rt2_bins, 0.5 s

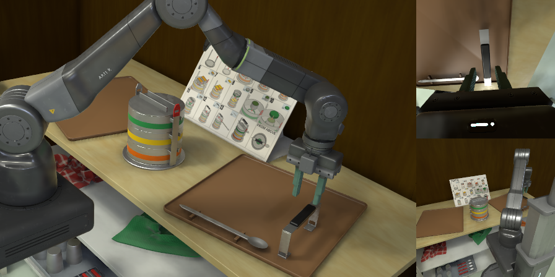R 509 -463 895, 0 0 -100, 21 -98 0, 40. Base. Camera -431 -1011 1552, 65 60 -46, 71 -69 10

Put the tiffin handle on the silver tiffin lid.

0 127 127 128 128 129 126 162 128 128 128
